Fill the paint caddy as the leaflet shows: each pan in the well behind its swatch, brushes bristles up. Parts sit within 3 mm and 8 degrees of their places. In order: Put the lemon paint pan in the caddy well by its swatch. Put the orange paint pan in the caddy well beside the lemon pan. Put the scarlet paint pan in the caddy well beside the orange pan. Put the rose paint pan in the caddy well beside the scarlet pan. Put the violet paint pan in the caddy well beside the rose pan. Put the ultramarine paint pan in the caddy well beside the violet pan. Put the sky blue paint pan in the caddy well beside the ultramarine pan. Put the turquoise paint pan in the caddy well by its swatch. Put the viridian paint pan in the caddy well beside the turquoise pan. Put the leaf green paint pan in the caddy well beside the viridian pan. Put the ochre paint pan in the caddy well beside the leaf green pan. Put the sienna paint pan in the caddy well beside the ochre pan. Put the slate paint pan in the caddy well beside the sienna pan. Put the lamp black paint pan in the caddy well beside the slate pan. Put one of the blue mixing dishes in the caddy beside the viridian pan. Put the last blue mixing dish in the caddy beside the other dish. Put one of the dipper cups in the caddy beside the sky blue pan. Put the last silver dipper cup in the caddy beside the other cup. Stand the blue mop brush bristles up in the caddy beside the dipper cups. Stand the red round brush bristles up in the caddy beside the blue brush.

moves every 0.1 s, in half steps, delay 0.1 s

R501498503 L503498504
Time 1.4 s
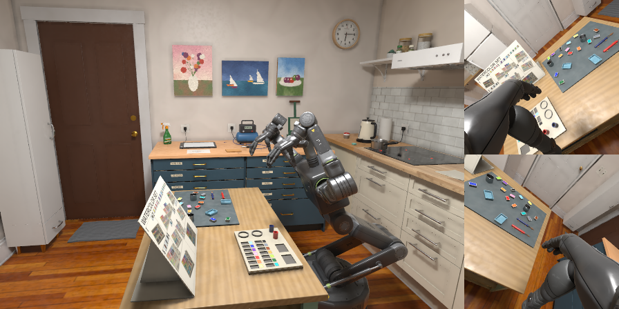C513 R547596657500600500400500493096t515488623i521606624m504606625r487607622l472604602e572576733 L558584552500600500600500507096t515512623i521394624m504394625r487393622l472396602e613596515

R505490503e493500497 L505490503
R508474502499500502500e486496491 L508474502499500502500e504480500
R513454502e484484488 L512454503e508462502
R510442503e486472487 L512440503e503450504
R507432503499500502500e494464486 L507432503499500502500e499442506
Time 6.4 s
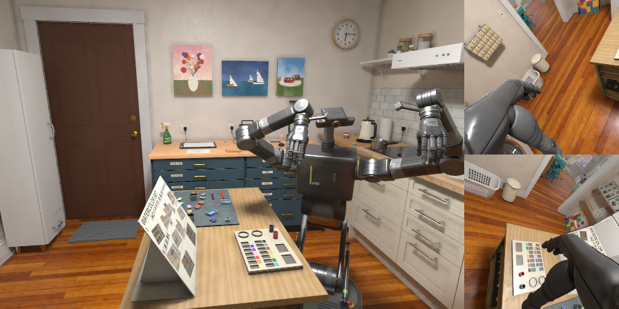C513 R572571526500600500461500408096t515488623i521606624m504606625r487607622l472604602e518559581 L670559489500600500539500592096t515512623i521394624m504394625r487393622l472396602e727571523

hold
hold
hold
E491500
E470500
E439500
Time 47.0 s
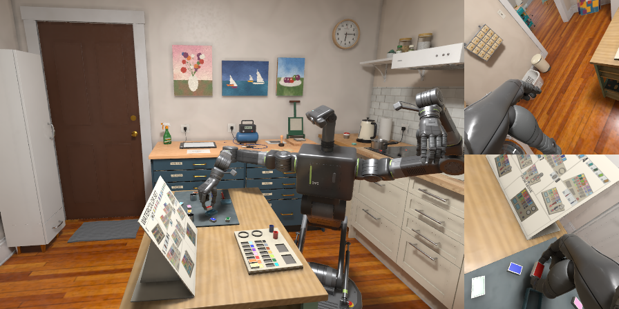C513 R475639559500600496424497435014t515526624i515566625m506543568r490540560l479540555e499598656 L670559489500600500539500592096t515512623i521394624m504394625r487393622l472396602e728571523

R562498394496520499500e470518372
R560498392496520499500t501513497m500500497l500500498
R560498392494520501500
R562496392494522501500t501511497i502489497m500501498r499501499l500501498
R562498394496520501500
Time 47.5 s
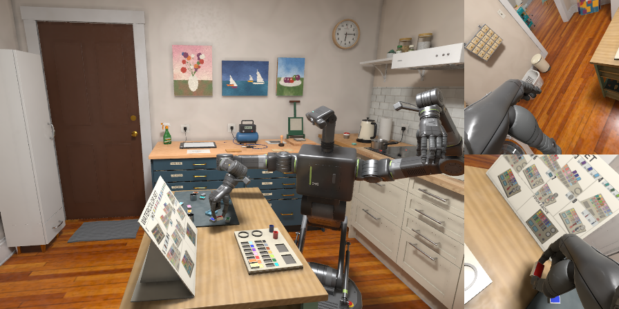C513 R489639533499600492414495449013t515527624i515566625m506544564r490541558l479540552e492602627 L670559489500600500539500592096t515512623i521394624m504394625r487393622l472396602e727571522

R562498394496520501500i501490497m500501499r500501499
R560498394496520501500i501489497r500501499
R560498394494522499500t501513497i501488497
R562498394494522499500i502487497r500501499e555498373
R562498394494520501500
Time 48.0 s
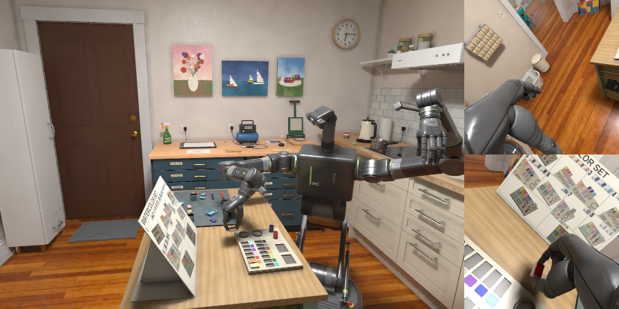C513 R503639507497599489407493464014t515527624i515567625m506545563r490542556l478541551e498605594 L670559489500600500539500592096t515512623i521394624m504394625r487393622l472396602e727571522

R560500396496520501500i502487496
R555516403496518501500
R549530414496516501500t501512497i502488497
R533542440496512501500
R517542470t501513497i502488497
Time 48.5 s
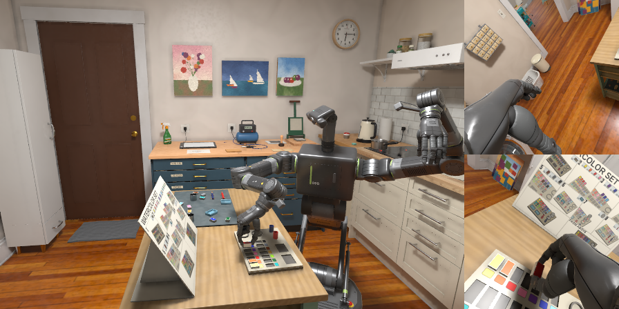C513 R517642483495599486402492480014t515526624i515566625m506545563r490543556l478541551e515606568 L670559488500600500539500592096t515512623i521394624m504394625r487393622l472396602e728571523

R505528493
R500510500498500500500
hold
hold
hold
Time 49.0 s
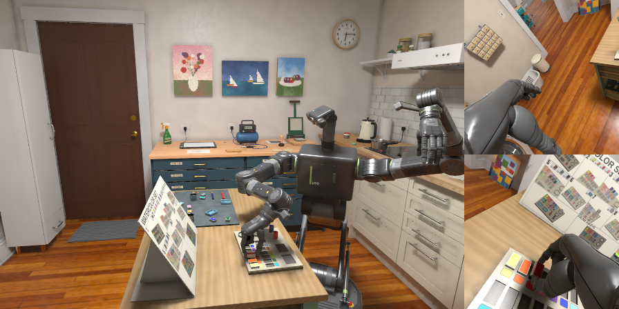C513 R519648479494599485402492483014t515527624i515567625m506545563r490543556l478541551e519609565 L670559489500600500539500592096t515512623i521394624m504394625r487393622l472396602e728571523

hold
R499498504
R497498506
R497498508
hold
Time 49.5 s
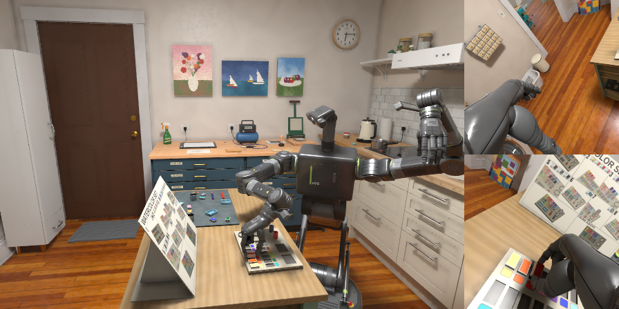C513 R519648479494599485402492483014t515527624i515567625m506545563r490543556l478541551e519609565 L670559488500600500539500592096t515512623i521394624m504394625r487393622l472396602e728571523

hold
hold
R500502502494500499500
R500506502492500499500e491502509
R500510502492500499500
R500506502t502512497i501488497
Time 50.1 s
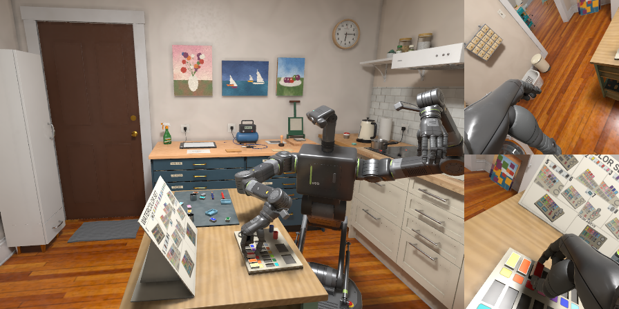C513 R519648479495598483402492483014t515527624i515567625m506545563r490543556l478541551e518609566 L670559488500600500539500592096t515512623i521394624m504394625r487393622l472396602e728571523

R501504504
R501500508
R499500508501500492500
R495500503504500484500i502489497
R495502495518500488500t501511497
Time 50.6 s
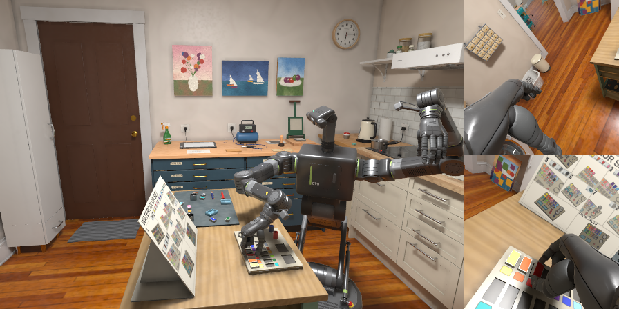C513 R520650480496598481402493483014t516527624i515567625m506545563r490543556l478541551e517610567 L670559489500600500539500592096t515512623i521394624m504394625r487393622l472396602e727571523

R499504492529500496500
R501502494524500502500
R500500500512500502500t501513497i502487497
hold
hold
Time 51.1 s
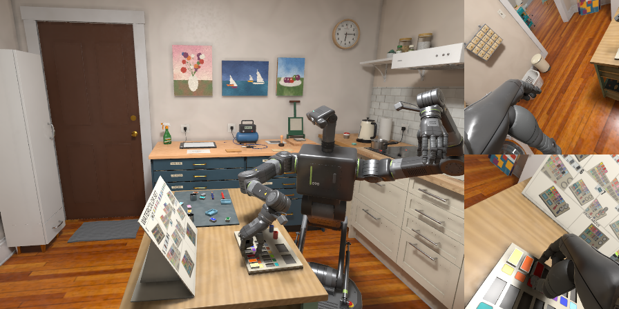C513 R519650479501600496401500483014t516527624i515567625m506545563r490543556l478541551e522608562 L670559488500600500539500592096t515512623i521394624m504394625r487393622l472396602e727571523

R500500502
R500500502
Rt500507499i500494499
R500498502t500499500i501500500
Ri500501500
Rt500499500i500502500
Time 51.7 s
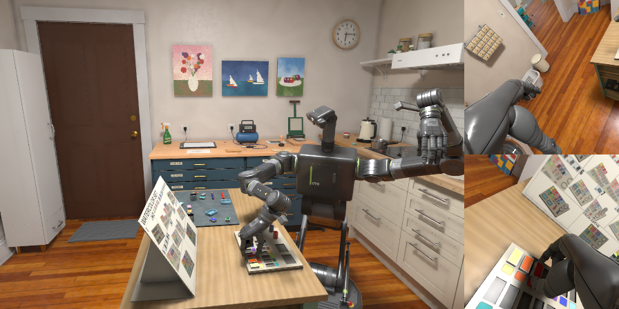C513 R519650479500600496402500483015t515526624i515567626m506545563r490543556l478541551e522608562 L670559489500600500539500592096t515512623i521394624m504394625r487393622l472396602e727571523

Rt500498500i500502500
Rt500497500i500503500
R499496504t500492500i500509500m500499504r500500503l500500502
R499492504i500510500m500498507r500499504l500499503
R495478507500498500500t500496500m500498508r500498507l501498506
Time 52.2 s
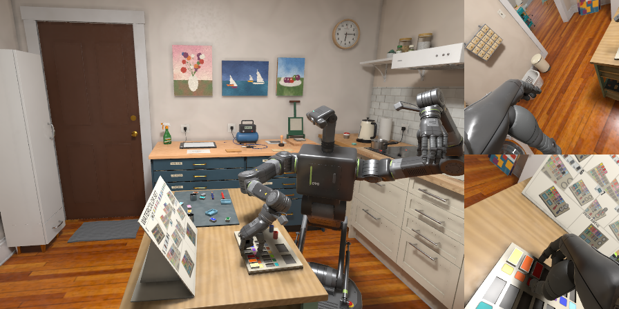C513 R519650479500600496402500483024t515520624i516574626m506544565r490542557l478541552e522608562 L670559488500600500539500592096t515512623i521394624m504394625r487393622l472396602e727571523

R490454515500494500500i500502500m500500506l500499503
R476442537500484500500i500499500m500501505r500500504
R456444566500472500500r500500502l500500502e426478574
R440464590500462500500r500500502l500500502e408486606
R435480600500458500500i499499500
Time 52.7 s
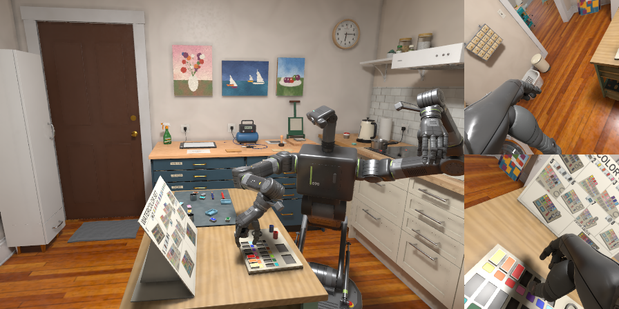C513 R514640487500600496404499471028t515517624i516577626m506544574r490541564l478540557e515604568 L670559488500600500539500592096t515512623i521394624m504394625r487393622l472396602e727571523

R434494602502456500500r500500502l500500502
R437496600502456500500
R437496600502456500500
R437498600500456500500l501499501
R434498602500456500500
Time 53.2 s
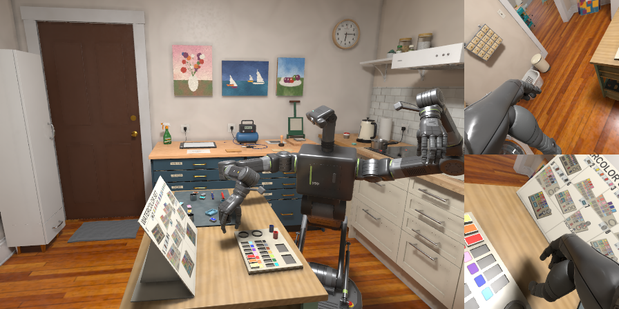C513 R497639512500600497423499436028t515517624i515577626m506544574r490541566l478539559e495604605 L670559489500600500539500592096t515512623i521394624m504394625r487393622l472396602e728571523

R437500600500456500500
R437498600502456500500
R437498600502456500500
R437496598500456500500
R437498598500456500500
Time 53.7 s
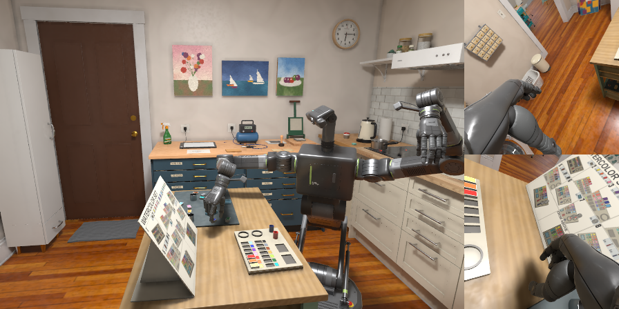C513 R484639533501600498448499415028t515517624i515577626m506544574r490541566l479539560e493603631 L670559489500600500539500592096t515512623i521394624m504394625r487393622l472396602e728571523

R437498598500456500500
R437498598502456500500
R437498600502456500500
R437496598500456500500
R437498598500456500500
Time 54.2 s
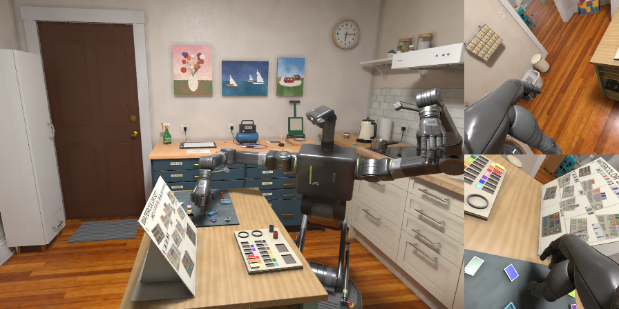C513 R468639556501600499481499402028t515517624i515577626m506544574r490541566l479539560e497599652 L670559489500600500539500592096t515512623i521394624m504394625r487393622l472396602e727571523

R437498598500454500500
R439498598502454500500
R439498598502454502500
R439504596502456502500
R442518591500458502500
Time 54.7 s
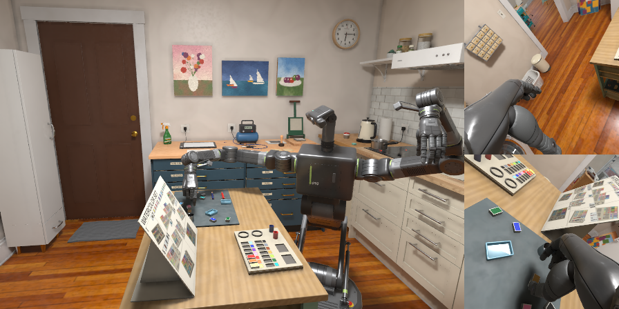C513 R453639580501600500517499401028t515517624i515577626m506544574r490541566l479539560e499597658 L670559489500600500539500592096t515512623i521394624m504394625r487393622l472396602e727571523

R455530572500466500500
R471540548502478500500
R489534523502488500500
R497520508
hold
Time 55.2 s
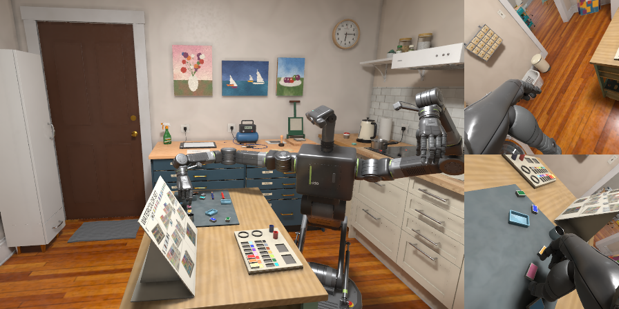C513 R445647592501600500536499407028t515517624i515577626m506544574r490541566l479539560e498599653 L670559489500600500539500592096t515512623i521394624m504394625r487393622l472396602e727571523

R502498500
hold
R502500500t500503500i500497500
R504514501502502502500t500508500i500491500
R508528499t500502500i500498500
R508526499t500507499i501493499m500500499r500500499l500500499
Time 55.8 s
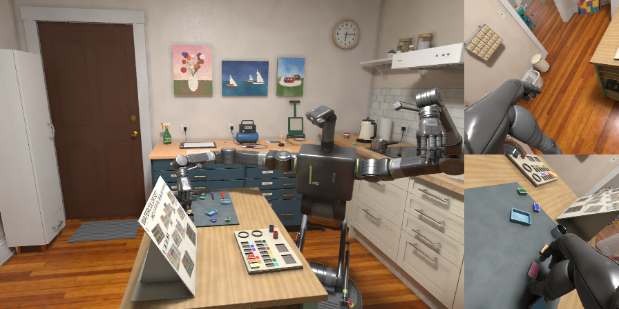C513 R445649593500600500536500407021t515522624i515572626m506544574r490541566l479539560e498599653 L670559489500600500539500592096t515512623i521394624m504394625r487393622l472396602e727571523

Rt500503500i500496500m500500501r500499500l500501500
R502500498t500504500i500495500
Rt500503500i500497500m500500501
Rt500501499
R502494498t500507498i501493498m500500498r500501498l500500498
R507472493498504500500t501512497i502487496m500500497r500500497
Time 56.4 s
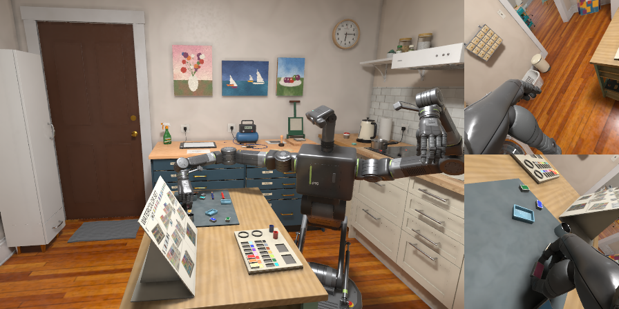C513 R446652592500600501536501407016t515525624i515568626m506543574r490540566l479540560e498599654 L670559489500600500539500592096t515512623i521394624m504394625r487393622l472396602e727571523

R515446482498510500500t501513497i502487496m500500497l501500497
R533432456498522500500t501513497m500500497r500500497
R549440430498532500500m500500497r500500497l501500498
R562458412496540497500m500500497l500500498
R564476408494544497500m500500497r500500497l500500498
